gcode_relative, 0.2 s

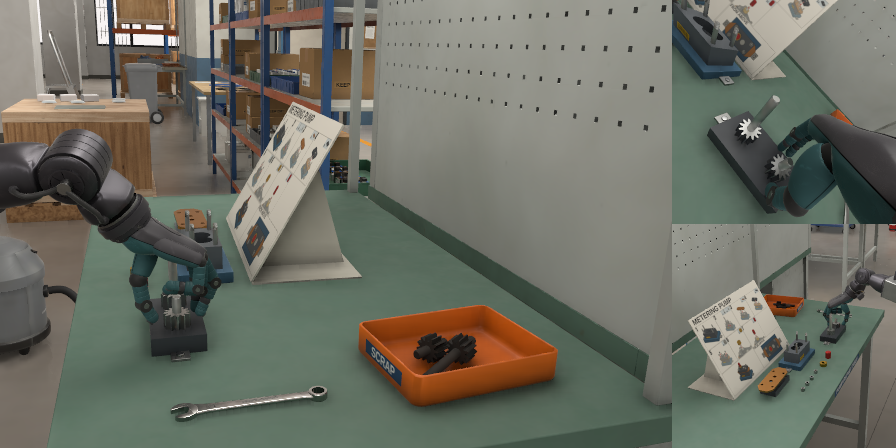R 667 54 48, 1 0 -100, 86 51 1, 46, tips 15 17 122, 24 78 123, 7 78 123, -8 32 78, -18 32 70. Base. Camera 848 -760 388, 3 96 -26, 100 -2 3

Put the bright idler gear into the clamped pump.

G91 G1 X0.0 Y0.0 Z0.0 A0.0 B0.0 C0.0 S39.7
M100 (thumb) 0.0 3.5 0.0
M100 (index) 0.0 -6.1 -1.0
M100 (middle) 0.0 -3.5 0.0
